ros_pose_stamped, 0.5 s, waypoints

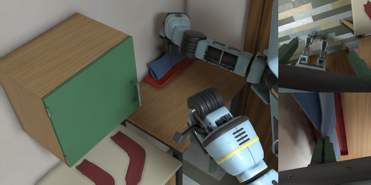R 193 -852 144, 7 -17 -98, -46 87 -18, 3. L 430 -32 414, -1 0 -100, 0 -100 0, 110. Base. Camera 747 514 1266, -19 -70 -69, -94 34 -8
right_pose: {position: {x: 0.1928, y: -0.8522, z: 0.1439}, orientation: {x: -0.242, y: 0.966, z: -0.090, w: 0.016}}
right_gripper: {position: 0.0029}
left_pose: {position: {x: 0.4305, y: -0.0316, z: 0.4136}, orientation: {x: 1.000, y: 0.001, z: -0.003, w: 0.001}}
left_gripper: {position: 0.1100}
base: {forward: 0.0000, left: 0.0000, turn_left: 0.000}

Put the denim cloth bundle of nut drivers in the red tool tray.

right_pose: {position: {x: 0.1862, y: -0.8700, z: 0.1453}, orientation: {x: -0.243, y: 0.965, z: -0.099, w: 0.018}}
right_gripper: {position: 0.0000}
left_pose: {position: {x: 0.4306, y: -0.0309, z: 0.4136}, orientation: {x: 1.000, y: 0.001, z: -0.003, w: 0.001}}
base: {forward: -0.0002, left: 0.0001, turn_left: 0.000}
